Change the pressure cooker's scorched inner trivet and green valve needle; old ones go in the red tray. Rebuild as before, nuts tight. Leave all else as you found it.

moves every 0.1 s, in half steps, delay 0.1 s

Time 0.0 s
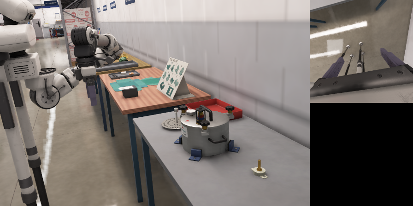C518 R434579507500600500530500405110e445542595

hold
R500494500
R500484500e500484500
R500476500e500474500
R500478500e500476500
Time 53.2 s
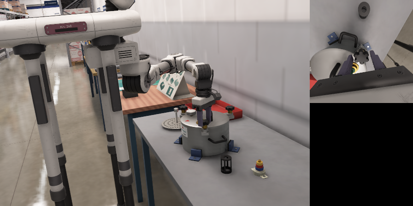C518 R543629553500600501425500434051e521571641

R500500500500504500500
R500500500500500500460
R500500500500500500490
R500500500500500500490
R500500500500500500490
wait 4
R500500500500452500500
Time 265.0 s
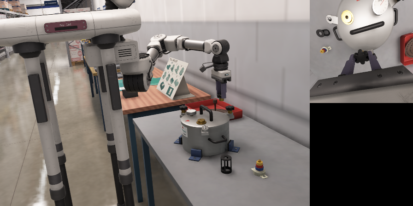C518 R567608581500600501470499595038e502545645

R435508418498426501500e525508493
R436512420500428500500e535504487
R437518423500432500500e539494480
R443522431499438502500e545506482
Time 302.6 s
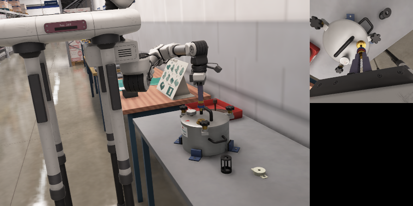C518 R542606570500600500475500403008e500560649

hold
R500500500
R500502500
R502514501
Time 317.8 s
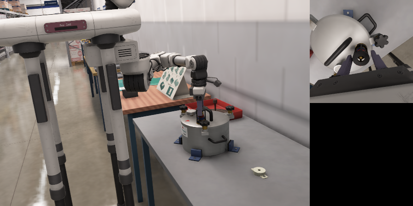C518 R542621570500600500475500403056e499569651

R501484502
R500468500
R500452494
R501440484
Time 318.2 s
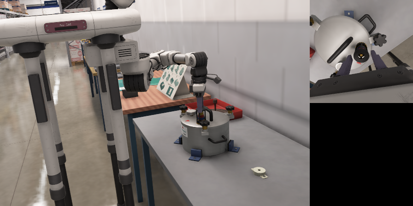C518 R542617570500600500475500403056e499567650

R501440454
R499448425
R498458408
R495466403
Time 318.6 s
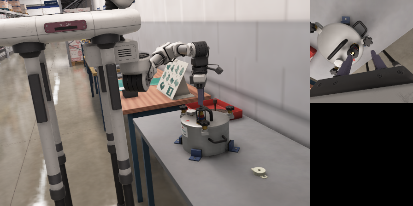C518 R542605559500600501475501403056e509558645

R491472403
R487476411
R489482432
R492490458e527476464
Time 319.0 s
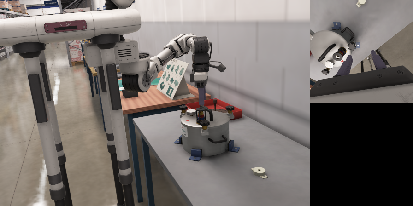C518 R539598538500600501475501403056e531546628

R496496480e511488484
Re501496496
hold
hold
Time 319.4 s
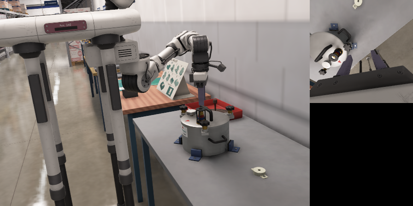C518 R538598535500600500475501403056e532544625

hold
hold
R500502500
R500504500
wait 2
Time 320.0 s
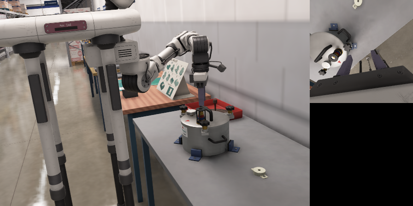C518 R539598535500600500475500403056e532544626

hold
hold
hold
hold
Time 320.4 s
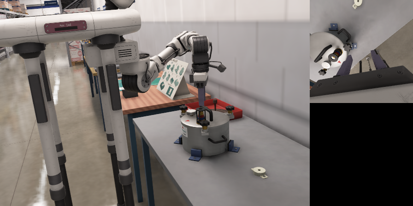C518 R539598535500600500475500403056e532544626

hold
hold
hold
hold
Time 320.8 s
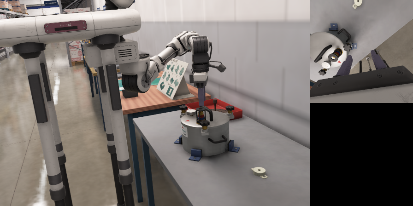C518 R539598535500600500475500403056e532544626

done
